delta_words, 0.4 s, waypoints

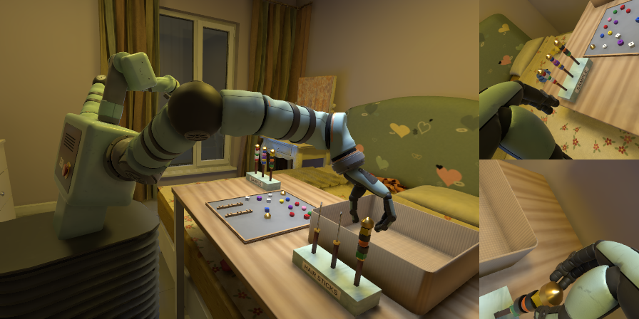R 277 235 485, -1 100 0, 81 1 -59, 30, tips 13 18 104, 18 61 105, 4 61 106. L -239 131 1264, 0 100 0, -100 0 -4, 81, tips 13 10 103, 18 -89 104, 3 -90 105. Base. Camera 1209, 1 23 97, 100 -5 0

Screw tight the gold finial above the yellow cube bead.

R right 1 ccw 49 close 1t500500500i500500500m500499500 L right 1 down 1 tipaway 0 B500500500
